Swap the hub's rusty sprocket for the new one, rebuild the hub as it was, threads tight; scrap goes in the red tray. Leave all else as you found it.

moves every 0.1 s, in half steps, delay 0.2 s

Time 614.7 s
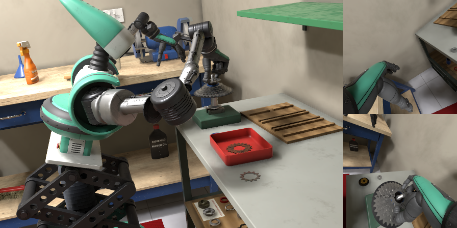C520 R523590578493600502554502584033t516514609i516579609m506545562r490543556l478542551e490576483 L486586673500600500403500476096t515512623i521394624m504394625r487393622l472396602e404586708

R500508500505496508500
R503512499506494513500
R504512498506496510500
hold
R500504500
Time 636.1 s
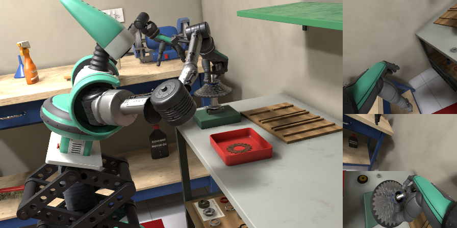C520 R524591578500600500552500585028t516517607i516577608m506545564r490542558l478541552e490577482 L486586673500600500403500476096t515512623i521394624m504394625r487393622l472396602e405587708

R498506499
R497506501
R497506501
hold
hold
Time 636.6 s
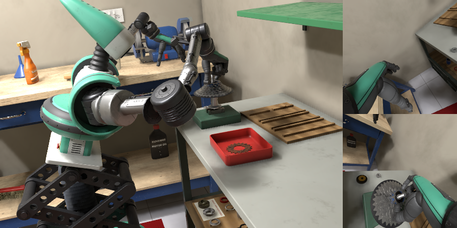C520 R524592578500600500554500584028t516517607i516577608m506545564r490542558l478541552e490577482 L486586673500600500403500476096t515512623i521394624m504394625r487393622l472396602e405587708

R497504501502500504500
R497502501505500508500
R497504501505500508500
hold
R496506500
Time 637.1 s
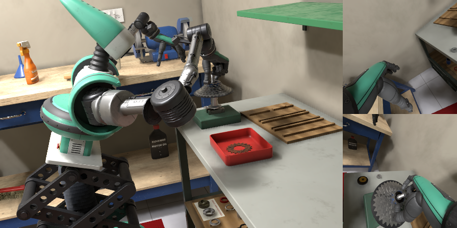C520 R524592578496600502554500584028t516517607i516577608m506545564r490542558l478541552e490577482 L486586673500600500403500476096t515512623i521394624m504394625r487393622l472396602e405587708

hold
hold
hold
R497504498
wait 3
R497506501
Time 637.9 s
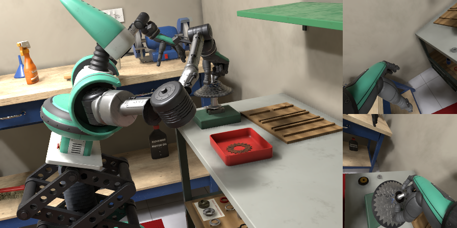C520 R524592578495600503554500584028t516517607i516577608m506545564r490542558l478541552e490578482 L486587673500600500403500476096t515512623i521394624m504394625r487393622l472396602e405587708

hold
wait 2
R498504499t500502499i500498499
R498502499t500500501i500499500
R498492499t500499500i500501500
R497476501t500498500i500502500
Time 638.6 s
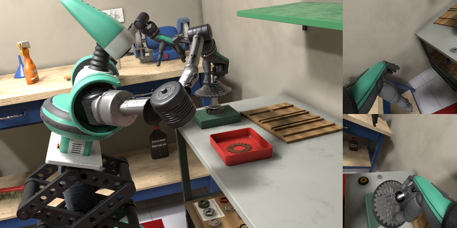C520 R524592578495600503554500584028t516517607i516577608m506545564r490542558l478541552e490578482 L486586673500600500403500476096t515512623i521394624m504394625r487393622l472396602e405587708

R497456501t499497501i499503502
R499442502t499492509i499508510m500499504r500500503l500499502
R500442500t499489515i499511516m500500506r500499504l501497503
R500452500t501491513m500500506r500499503l501498504
R498472499t500496507m500500505r500500502l501499503
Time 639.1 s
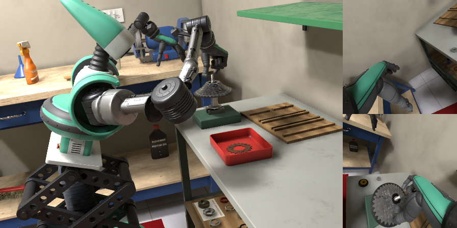C520 R523584578495600503554500584034t515514610i515581611m506545565r490542558l478541553e491575484 L485586673500600500403500476096t515512623i521394624m504394625r487393622l472396602e404587708

Rm500499504r500500502
Rt499499501l500500502
Rt500499500r500500502
Rm500500501r500500502l500500502
R500502500r500500502
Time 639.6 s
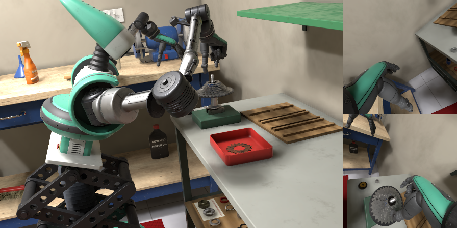C520 R523577578495600503554500584046t515505623i515590624m506544573r490541563l479539557e492572486 L486586673500600500403500476096t515512623i521394624m504394625r487393622l472396602e405587708

Rt500499500i501501500m500500501
Rt500496501i502505501m499501511
Rt500490501i505509501m499513533
Rt500486500i506513500m499544547r500499501
Rt500488499i506508500m501558538
Ri504507499m501548518
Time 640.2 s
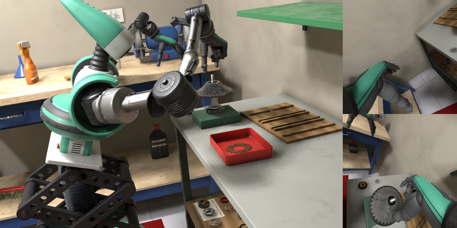C520 R523577578496600503554500584054t515500624i517595625m505544588r490541565l479539559e492572486 L486586673500600500403500476096t515512623i521394624m504394625r487393622l472396602e405587708

Rm501526502
hold
hold
hold
hold
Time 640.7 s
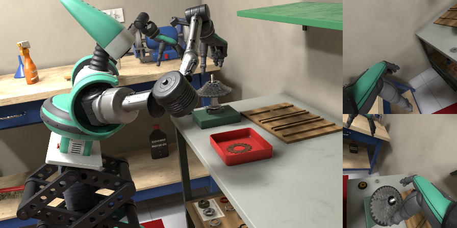C520 R523577578496600503554500584096t515488623i523606624m506605625r490540566l479539559e492572486 L486586673500600500403500476096t515512623i521394624m504394625r487393622l472396602e405587708

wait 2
R487504513498506499500t500508501i500497501m500496500
R473506530498514499500t500514501i500491501m500490500e504480514
R452506553498522499500t500516501i500486501m500487500e509466528
R440506567498528496500t500513500i501487500m500487500
R432514571498534496500t500512500i501489500m500487500
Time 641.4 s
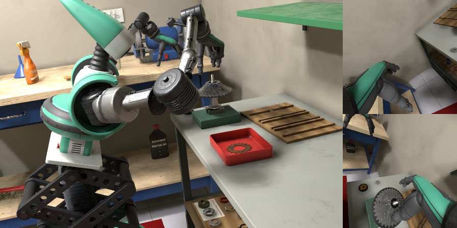C520 R520578582496600502559501581086t515498624i523600626m506599625r490540566l479539559e493571488 L486586673500600500403500476096t515512623i521394624m504394625r487393622l472396602e404587708

R434518572498536496500t500508500i500489500m500489500
R441528565498536496500t500507500i500497500m500498500
R449542556497534498500t500509500i500497500m500498500r500500497l500501498
R458566543498522499500t500500501i500497500m500498500r499500500l500500501
R469586533t500502500i500497500l501500500e511506532
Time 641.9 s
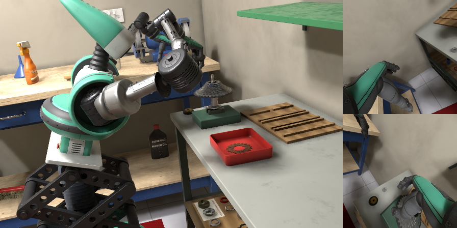C520 R504582600500600500580500560056t515513624i524584625m506585625r490540566l479539559e497561502 L486586673500600500403500476096t515512623i521394624m504394625r487393622l472396602e404587708

R483600520t500496500i500498500r500500502l500500501e513524513
R493606508e512536503
R499604502e513540498
R500598500e511538497
R500578500e508530498
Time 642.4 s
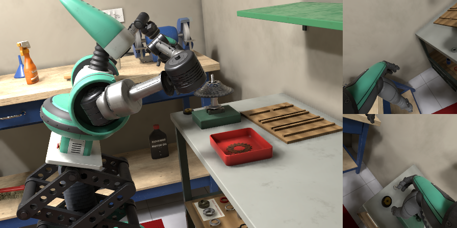C520 R499605606500600499584500554053t515513624i524582625m506582625r490540566l478539559e500564510 L486586673500600500403500476096t515512623i521394624m504394625r487393622l472396602e404587708

R498558499
R498532499
hold
hold
hold
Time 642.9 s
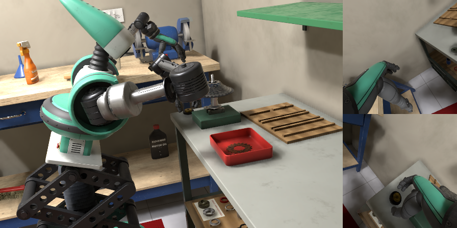C520 R499620606500600500584500555054t515513624i524582625m506582625r490540566l478539559e502571510 L486586673500600500403500476096t515512623i521394624m504394625r487393622l472396602e404587708

hold
R502510501
R502518501
R500522500
R498518499
R498512499
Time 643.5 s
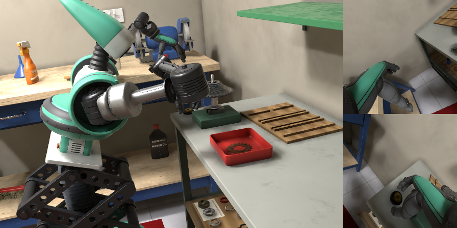C520 R499622606500600500584500554054t515513624i524582625m506582625r490540566l478539559e502572510 L486586673500600500403500476096t515512623i521394624m504394625r487393622l472396602e404587708

R500506500
hold
Rt500503500i500497500m500498500
Rt500505500i500495500m500495500
Ri500495500
Rt500504500i500495500m500495500
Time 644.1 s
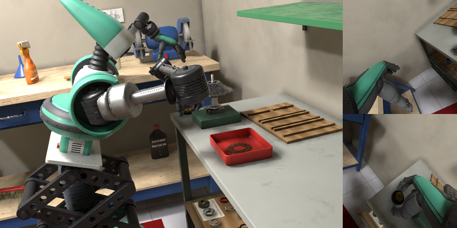C520 R499624606500600500584500554053t515513624i524581625m506582625r490540566l478539559e503573510 L486586673500600500403500476096t515512623i521394624m504394625r487393622l472396602e404587708

Rt500504500i500495500m500496500
Rt500504500i500495500m500496500
Rt500504500i500495500m500496500
Rt500504500i500499500m500496500
Rt500499500m500496501
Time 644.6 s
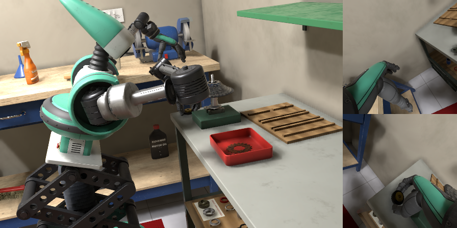C520 R499624606500600500584500554039t515519625i524573626m506574625r490540566l478539559e503573510 L486586673500600500403500476096t515512623i521394624m504394625r487393622l472396602e404587708

Rt500505499i499497499m500499500
Rt501513497i499492498m500496498r500500497l501500498
Rt501518496i499491498m500495497
Rt501516497m500494498r500500497l501501497
R500500500m500493498r500500497
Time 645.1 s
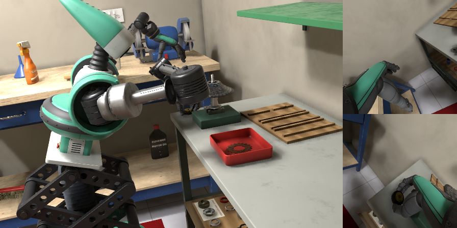C520 R499624606500600500584500554035t515521624i524572625m506572625r490540565l479539558e503573510 L486586673500600500403500476096t515512623i521394624m504394625r487393622l472396602e404587708

R500496500t501515497i499491499r500500497l500500498
R500492500t501516496r500500497l500500498
R498492499r500500497l500500498
R498494499t502517496i499491498m500492498l500501498
Rr500501497l500501498
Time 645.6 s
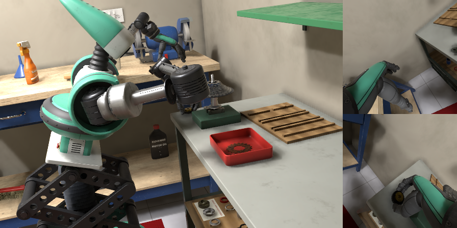C520 R499623606500600500584500555034t515522624i524571626m506572625r490540561l479540555e503573510 L486586673500600500403500476096t515512623i521394624m504394625r487393622l472396602e404587708

Rt502519495i498489497m500491497l500501498
Rt502521495m500490497l500501498
R500500500r500501499
R500484500
R500462500r499501499
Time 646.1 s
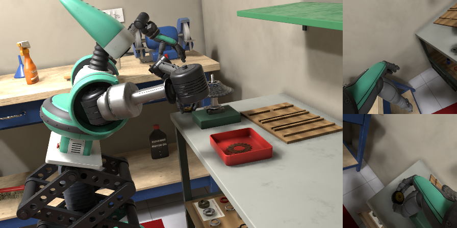C520 R499622606500600500584500554034t515522624i524571625m506572625r490541557l478542552e503572510 L486586673500600500403500476096t515512623i521394624m504394625r487393622l472396602e404587708

R500434500e491464495
R498414499
R497400501
R498394499
R503392495e484456500
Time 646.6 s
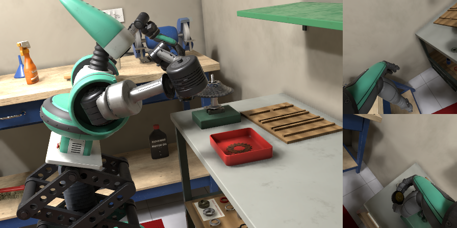C520 R499607606500600500584500554034t515522624i524571625m506571625r490542556l478542551e501567509 L486586673500600500403500476096t515512623i521394624m504394625r487393622l472396602e404587708

R509396489500498500500e482460494 Le503498499
R521410476500492500500e484476476
R535426460500484500500
R550452443500474500500
R560470433500466500500
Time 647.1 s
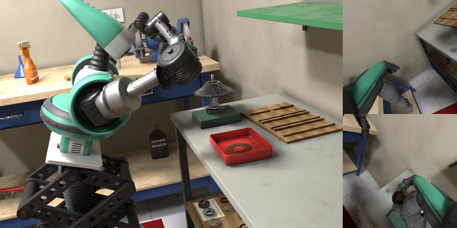C520 R502582602500600500582500557033t516522624i523570625m506572625r490542556l478542551e497557508 L485586673500600500403500476096t515512623i521394624m504394625r487393622l472396602e404586708

R567486426500464500500
R569494422501464498500
R562500430501468498500e483534446
R552506443500472500500e484526460
R532518466498482499500
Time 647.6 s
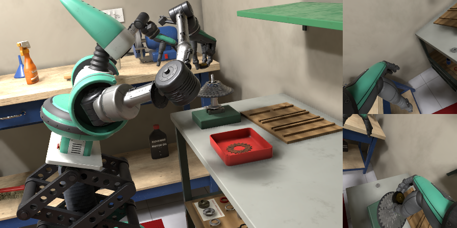C520 R518575585500600500562500579033t516522624i523570625m506572625r490542556l478542551e494567492 L486586673500600500403500476096t515512623i521394624m504394625r487393622l472396602e404587708

R515528483t500520495i499491498r500501499
R503526495
hold
hold
hold
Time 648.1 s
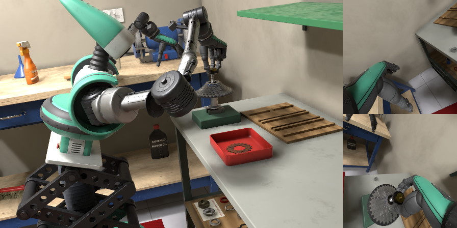C520 R524580578501600500553500585033t515522624i524570625m506572625r490543556l478542551e492572486 L486587673500600500403500476096t515512623i521394624m504394625r487393622l472396602e404586708

R495500501
R492498505
hold
R496500502
R498502499
hold
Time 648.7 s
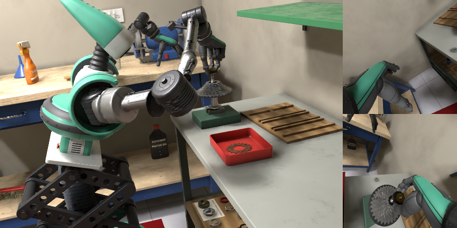C520 R523579579501600500553500585033t515522624i524570625m506572625r490543556l478542551e492572486 L486586673500600500403500476096t515512623i521394624m504394625r487393622l472396602e404586708

hold
hold
R500504500502498501500
R500506500
hold
R498504499
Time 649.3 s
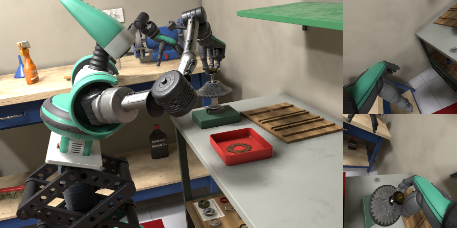C520 R523580579500600500553500585033t515522624i524570625m506572625r490543556l478542551e492572486 L486586673500600500403500476096t515512623i521394624m504394625r487393622l472396602e404586708

R500504500
hold
R500504500
hold
R497502501
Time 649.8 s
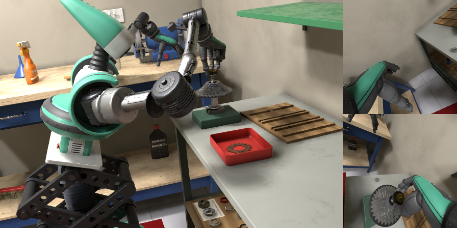C520 R523580579500600501552499585033t515522624i524570625m506572625r490543556l478542551e492572485 L486586673500600500403500476096t515512623i521394624m504394625r487393622l472396602e404586708

R497502498
hold
R499502497
R501502498
R503504499
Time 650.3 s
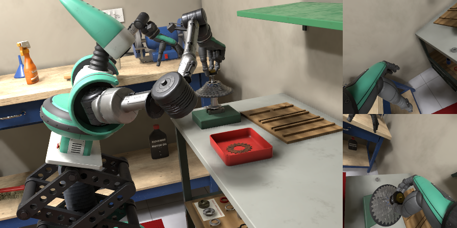C520 R522581578500600500552499585033t515522624i524570625m506572625r490543556l478542551e491573485 L486586673500600500403500476096t515512623i521394624m504394625r487393622l472396602e404586708

R502508501
R499512502
R497518501
R498522499
R500524500
R500522500
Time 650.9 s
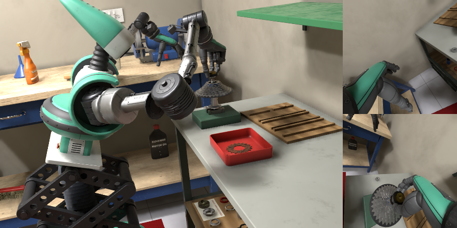C520 R523583579500600500552499585033t515522624i524570625m506572625r490543556l478542551e491574485 L486586673500600500403500476096t515512623i521394624m504394625r487393622l472396602e404586708

R500516500t502520495m500489496
hold
R498502499
hold
hold
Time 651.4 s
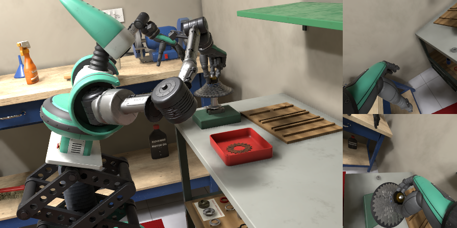C520 R523587579500600500552499585033t515522624i524569625m506572625r490543556l478542551e491576484 L486586673500600500403500476096t515512623i521394624m504394625r487393622l472396602e404586708

hold
R499500502499546502500
R499502502499592502500e506460522
R500502504498616499500
R501502503499612497500t502515497i499494499m500491498
R499500502501574498500t501505499i500498499m500497499
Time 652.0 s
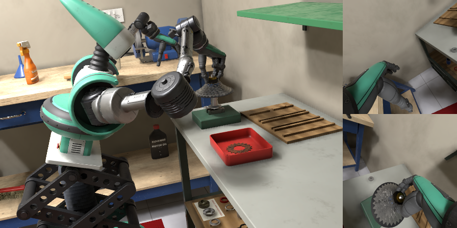C520 R523587579499600500581500558033t514523624i524570625m506572625r490543556l478542551e491572485 L486586673500600500403500476096t515512623i521394624m504394625r487393622l472396602e404586708

Rt501499500i500501500m500501500
R498502499500506500500t501498500i500501500
Rt501498500i500502500m500501500
Rt500498500i500502500m500501500
R500502500t500495500i500506500m500504500r500499501l500499501
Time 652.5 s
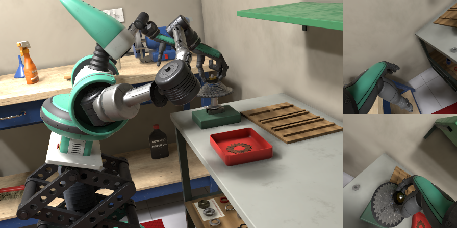C520 R523587579501600501598499519037t514521624i524571625m506575625r490543556l478542551e494566493 L486586673500600500403500476096t515512623i521394624m504394625r487393622l472396602e404586708

Rm500505500r500497503l500500503
Rm500503500r500498506l500499504
Rm500499500
R501502503m500499500r500500503l501498505
R512502523500494500500m500499500r500500502l501498503e506492517
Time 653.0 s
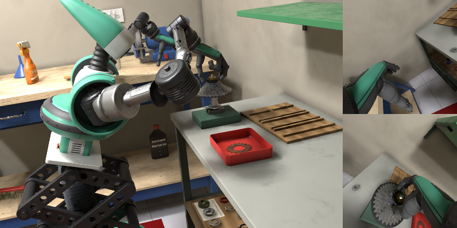C520 R523587579501600501598499519047t514516624i524577625m506579625r490540560l478541554e494566493 L486586673500600500403500476096t515512623i521394624m504394625r487393622l472396602e404586708

R526502543500486500500r500500502l501499503e510488529
R542500543498482499500r500500502e514496531
R553500524500482500500t501502500r500500502l500500502e510506518
R555502493500482500500t500503500r500500502
R546502465501482498500t498505500r500500502
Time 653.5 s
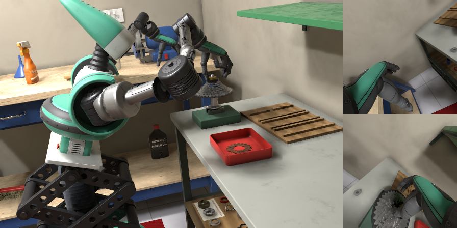C520 R529587586500600500596500528050t516512624i524578625m506578625r490540564l479539559e496565497 L485587673500600500403500476096t515512623i521394624m504394625r487393622l472396602e404587708

R523504446501482498500t494505500
R493504440500482500500t490500500
R460504453500482500500t491495500
R441502474500482500500t494491500
R437502509500482500500t498489501
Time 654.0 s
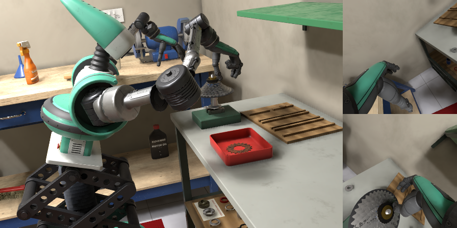C520 R535587577500600500591500542038t515524624i524578625m506578625r490540566l478539560e494569491 L486587673500600500403500476096t515512623i521394624m504394625r487393622l472396602e404587708

R448502537500482500500t501491501
R474502556500482500500t504496501e518486536
R501504561500482500500t505500500e521486543
R529502550500482500500t504503500
R547502530500482500500t503507500
